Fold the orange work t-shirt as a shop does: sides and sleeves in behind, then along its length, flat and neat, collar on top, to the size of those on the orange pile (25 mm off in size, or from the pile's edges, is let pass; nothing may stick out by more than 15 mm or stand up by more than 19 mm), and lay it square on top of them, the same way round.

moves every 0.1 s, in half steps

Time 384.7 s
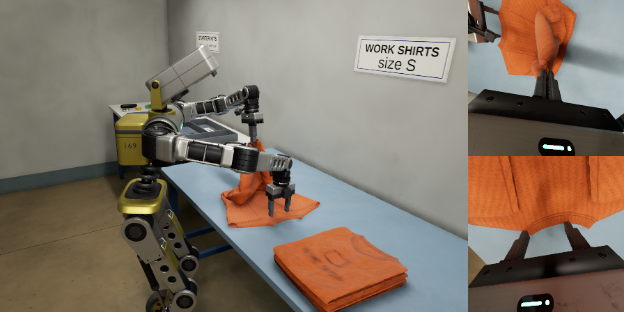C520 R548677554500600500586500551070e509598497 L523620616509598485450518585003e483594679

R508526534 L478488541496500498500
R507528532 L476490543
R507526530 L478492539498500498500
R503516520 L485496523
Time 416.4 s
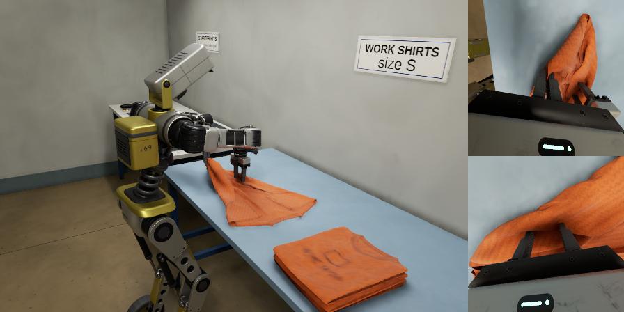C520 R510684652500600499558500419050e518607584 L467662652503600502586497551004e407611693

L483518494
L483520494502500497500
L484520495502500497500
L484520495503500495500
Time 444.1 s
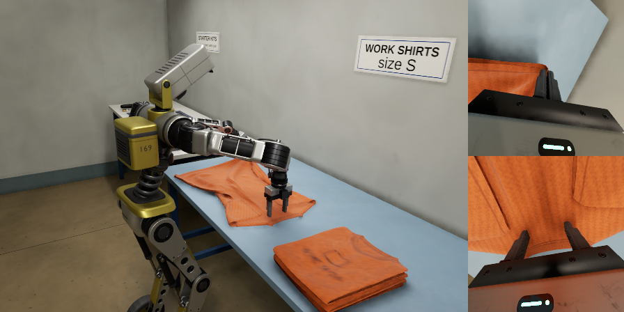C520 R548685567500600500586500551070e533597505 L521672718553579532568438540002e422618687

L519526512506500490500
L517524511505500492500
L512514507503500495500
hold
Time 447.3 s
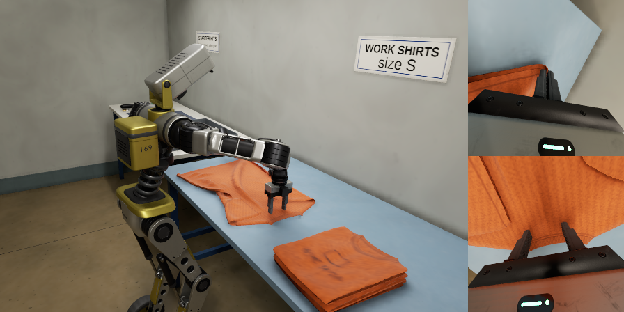C520 R548681568500600500587500549060e533596504 L519680728560572535562430537002e420623686

R501466513500506500478
R503472518500504500500
R504478524500506500500
R504484528499512502500
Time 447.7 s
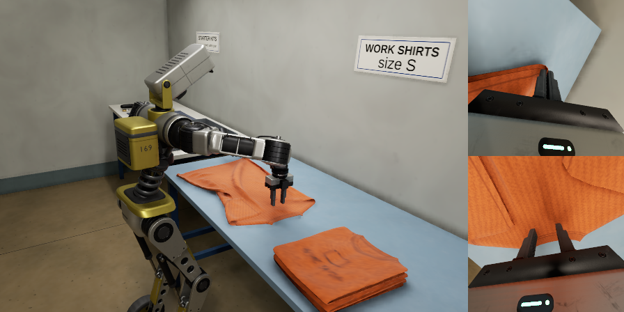C520 R549675572500600500589500545038e534594506 L519680728560572535562430537002e420623686

R504490538501518503500
R506494551501520503500
R504494561499522502500
R505494567498522503500
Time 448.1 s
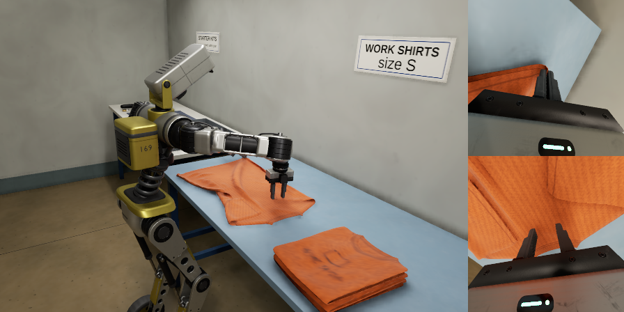C520 R550673584498600499595502530038e537595515 L519680728560572535562430537002e420623686

R507496568498520503500
R505496564501520503500
R503496559501522503500
R505500545499518502500e502496549
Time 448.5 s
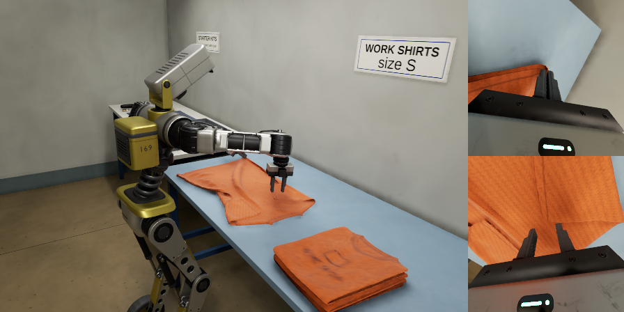C520 R551673597495600499599505515038e539596529 L519680728560572535562430537002e420623686

R504504535499514502500e500498533
R505510527502512501500e500506526
R503516521502510501500
R503520518500508500500
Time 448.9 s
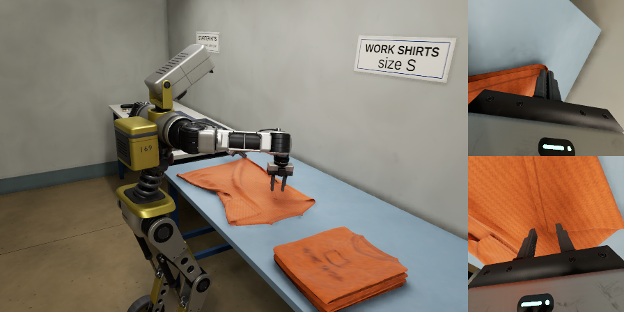C520 R552675603494600500600506506038e539596536 L519680728560572535562430537002e420623686

R500526512499506502500
R501518506
hold
hold
hold
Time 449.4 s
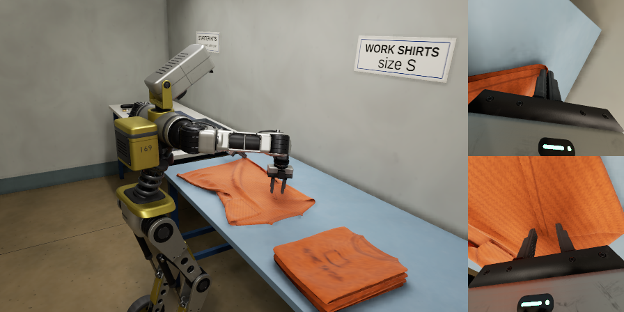C520 R552678604493600500600507504038e539598539 L519680728560572535562430537002e420623686

R498504503
R497508505
R496512507
R496512507
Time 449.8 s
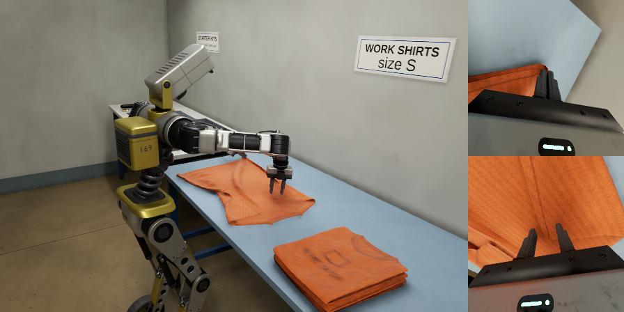C520 R551680605493600500600507504038e539599540 L519680728560572535562430537002e420623686

R493512507
R493512507
R496512507
R497510505
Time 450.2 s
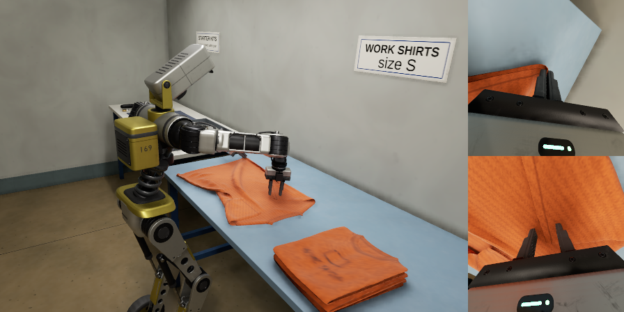C520 R550682607493600500600507504038e539601542 L519680728560572535562430537002e420623686

hold
R499502502
hold
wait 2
R500502500
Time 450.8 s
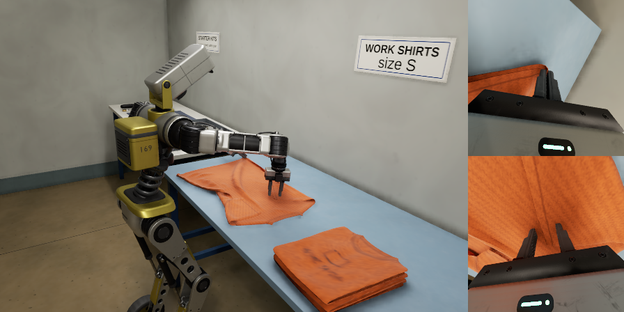C520 R550683607493600500600507504038e539601542 L519680728560572535562430537002e420623686

R500504500
R498506499
R498506499
R500506500
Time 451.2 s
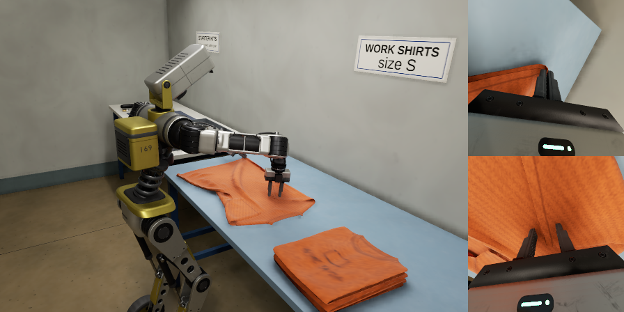C520 R550684607494600500600506504038e538602542 L519680728560572535562430537002e420623686

R500506500
R498506499
hold
L500500500
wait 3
R500506500501498503497
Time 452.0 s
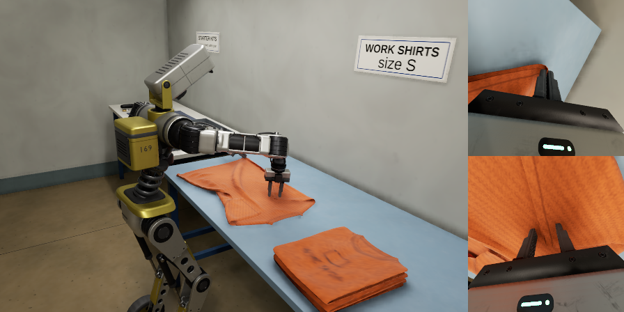C520 R550684607494600500600506504038e538602542 L519680728560572535562430537002e420623686

R503506499
R503506499499500502497
R506506499
R506506499499500502497
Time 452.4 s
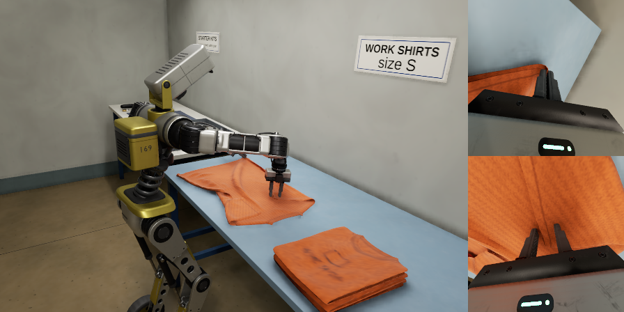C520 R550684607494600500600506505032e538602542 L519680728560572535562430537002e420623686

R506506499
R506506499500500500497
R506506499
R506506499500500500497
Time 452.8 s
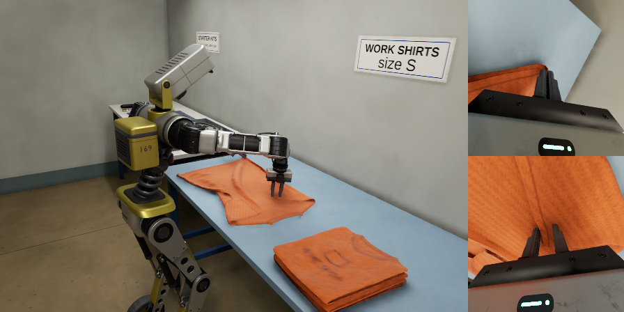C520 R552684607494600500600506505025e538602543 L519680728560572535562430537002e420623686

R506508499
R506508499499500502497
R506508499
R506506499499500502497
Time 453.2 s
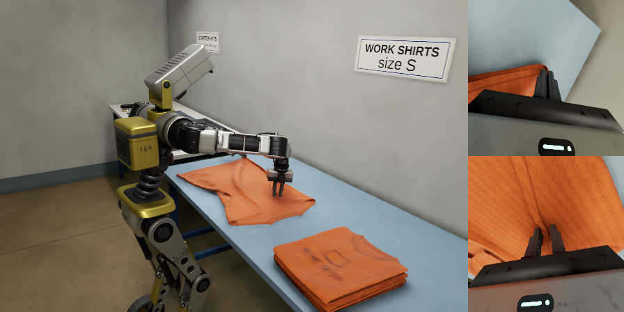C520 R553684607493600500600507505018e538602543 L519680728560572535562430537002e420623686

R506508499
R506508499500500500497
hold
R501506498500500500497
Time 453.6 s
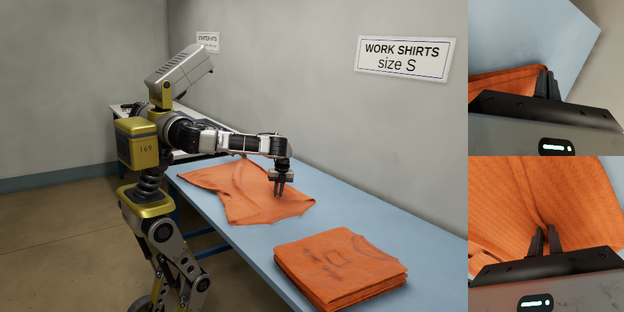C520 R554684607493600500600507505012e538602543 L519680728560572535562430537002e420623686

hold
R499508497499500502497
hold
hold
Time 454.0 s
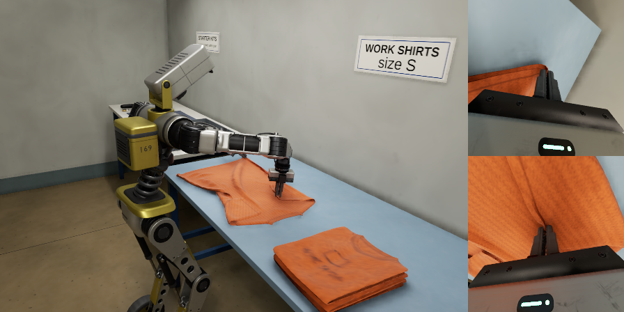C520 R554684607493600500600507505004e538603543 L519680728560572535562430537002e420623686

hold
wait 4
R498498499499500497500 L500492500
R498490499500498496500 L498484499499500502500
R499484497500496496500 L497480498
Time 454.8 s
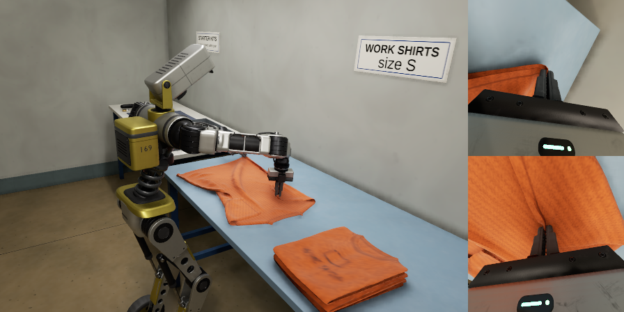C520 R554683607496600500600504506004e538602543 L519677728560572535562431537002e419622687

R498480499499496494500 L495482497499500502500
R498480499499498494500 L495482497499500502500
R498482499501498494500 L494484499499500502500
R497484498501496494500 L495484497499500502500
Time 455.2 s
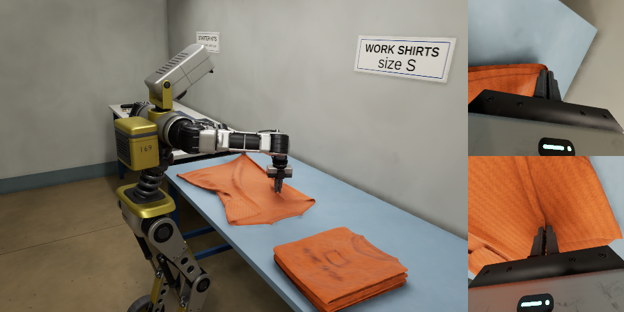C520 R553679607500600501600500508004e539599541 L518674727559573534563432538002e418620688

R497484498499496494500 L493484496
R496484500499496494500 L492486495499500502500
R496484500501494494500 L490488496
R493486496501494494500 L492486495499500502500
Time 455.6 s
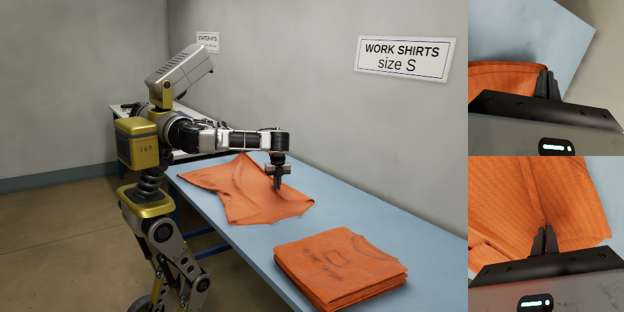C520 R552675607505600501599495512004e539596539 L516671726558574534564433538002e415619689

R490486494501494494500 L490486494
R489486495501494494500 L488488493499500502500
R486486496501494494500 L487490494499500502500
R484488492500492493500 L486490492499500502500
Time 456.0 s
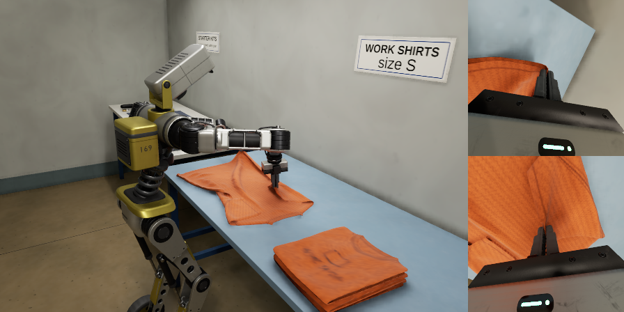C520 R549672605510600502598490517004e539594537 L513668724557575533565434539002e413618690

R480488490499492494500 L485488490499502502500
R480488490501494494500 L483490489499502502500
R479490489501494494500 L480492490499500502500
R477490488501494494500 L480492490
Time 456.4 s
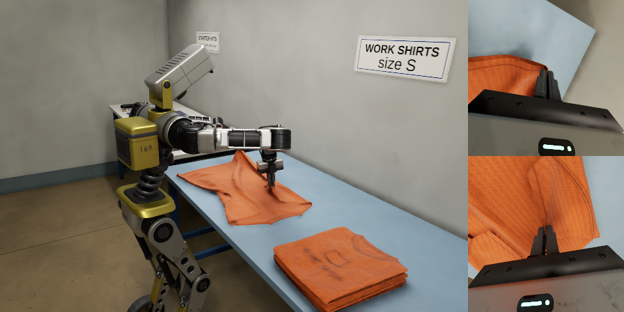C520 R545670603514599503596485522004e539592533 L509666722556576533565435539002e408617692

R478490491500494496500 L483492489499500502500
R487494494499496497500 L488496493
hold
hold
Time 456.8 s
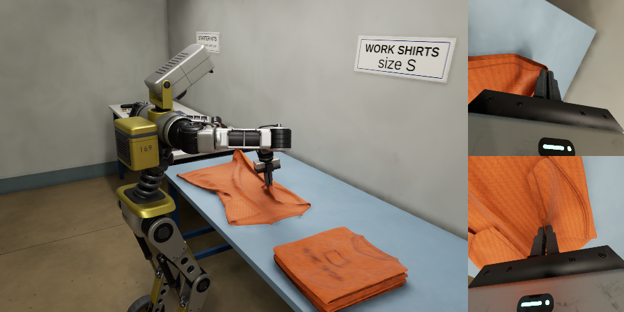C520 R542669602516599504596483524004e539591532 L507665721555577532566436539002e406616692

hold
hold
hold
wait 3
R490500496502500497500 L492500495
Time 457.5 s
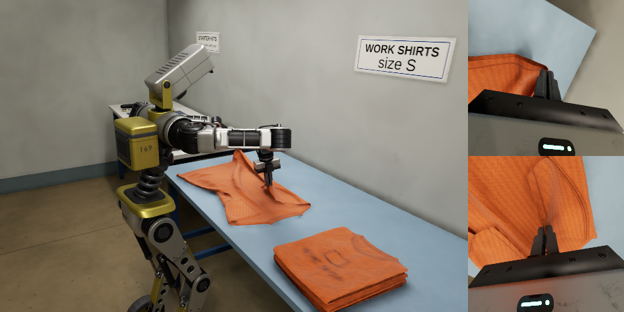C520 R542669602517599504596483524004e539591532 L507665721556577532566436539002e406616692

R482500491501502494500 L483500489
R479498489503502492500 L479502489501500498500
R479500489503502492500e499492497 L481504488
R480502490501504494500 L483504489501500498500
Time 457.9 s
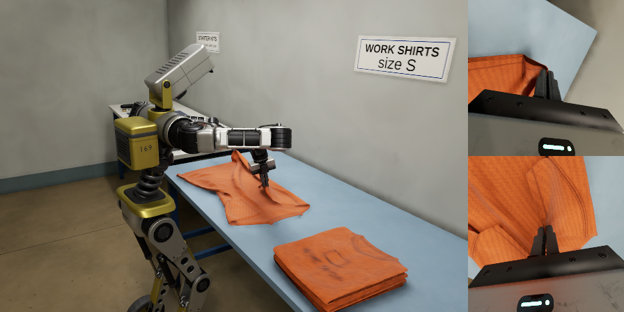C520 R538669600522597505595477522004e539591530 L503665718556576533565435539002e401616692

R480500490501504494500 L481504488
R480500490501502494500 L481506488
R482500491501502494500 L483504489501500498500
R482502491501502494500 L482506491
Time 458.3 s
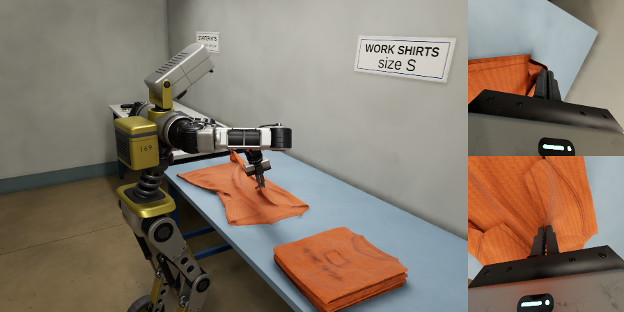C520 R534669598527596506594472520004e539590530 L499666716557575533565434538002e397616692

R482502491500502493500 L485508490501500498500
R485502490500502493500 L485508490
R484502492501502494500 L485508490
R484502492503504492500 L485508490501500498500
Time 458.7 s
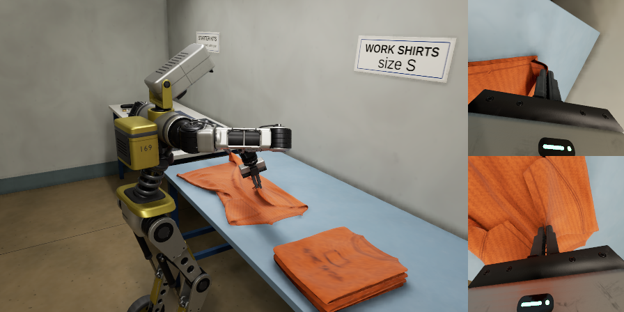C520 R530669596532594506593467518004e539591531 L496668714557575534564433538002e393617692

R484502492503504492500 L485508493502500497500
R484504492500504493500 L485510493502500497500
R486506492501504491500 L486512492
R487508494501504491500 L486512492501500498500
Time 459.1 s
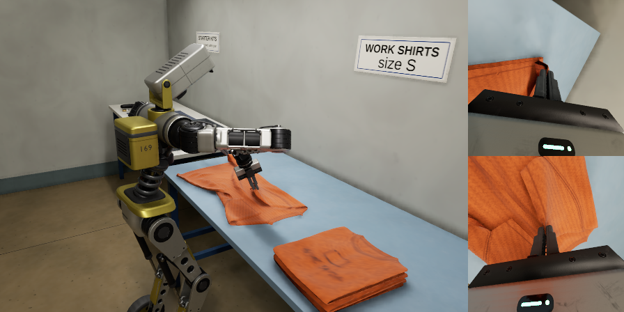C520 R527670594538592506591461514004e539592533 L492670712559573535563432537002e389617692

R487512494501506491500 L486514492502500497500
R485514493501506491500 L488516493502500497500
R488514493501506491500 L488518493502500497500
R488516493500504493500 L488518493
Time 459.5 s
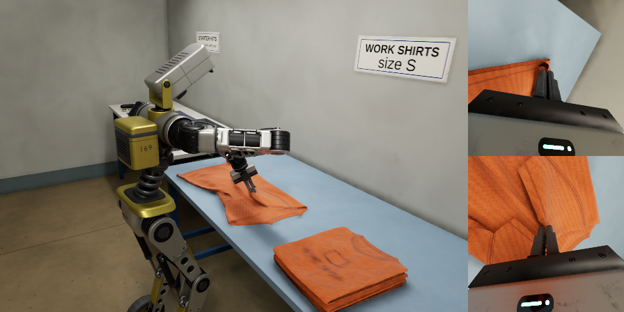C520 R524673593545589505589455510004e539595536 L490674710561571536561430536002e386618691

R487518494500504493500 L488518493501500498500
R487518494503506492500e497514524 L487518494502500497500
R490518494503504492500 L489518495
R495510497500502496500 L495510497
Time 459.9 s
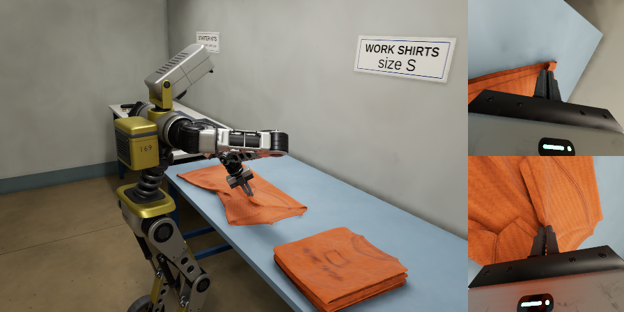C520 R521677591549587504587450507004e539599541 L487678709562570536560428535002e384620690

R498504499
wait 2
L500500500
L500502500
R498502499500500496500 L498504499502500497500
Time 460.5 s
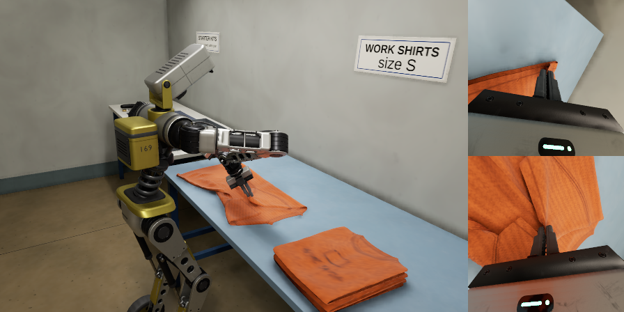C520 R521677591550587504586450507004e539599541 L487678709562570536560428535002e384620690

R498504499501500491500 L497506498503500495500
R496508500501500491500 L494508499503500495500
R496508500501500491500 L493508496503500495500
R495508497502502489500 L493508496504500493500
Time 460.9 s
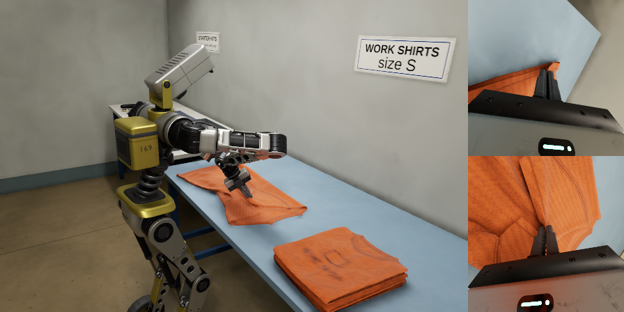C520 R521679591556583505582444506004e538602545 L486680708565566538557425533002e382622689

R497506498501500491500 L495508497503500495500
R497502501500500496500 L496504500502500497500
hold
hold
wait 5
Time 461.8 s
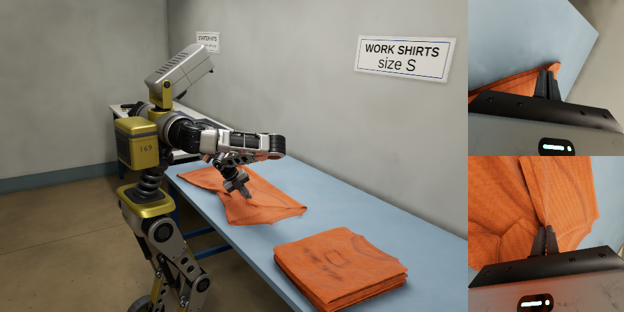C520 R520679591558581505581441506004e538603547 L485681708566564539555423533002e381623688

R501502498498500499540 L500500500500500500536
R498502499498498499540
R485498498500498500527 L495496497499500502500
R472494499499500502500 L483502489
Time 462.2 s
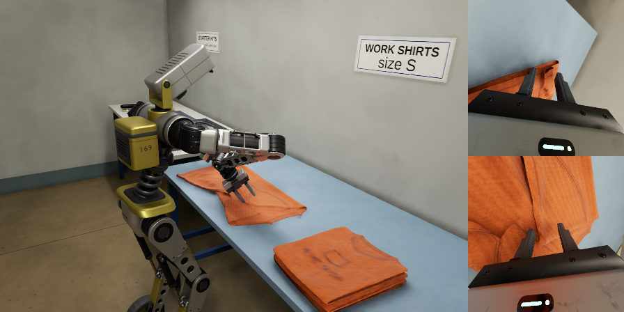C520 R519679591559581505580441507045e537604547 L485679708566564539555423532037e380622688

R469492500 L480500490498500503500
R472492499501500503500 L481496488
R476492497501500503500 L481492488499500502500
R482490496 L481490488499500502500
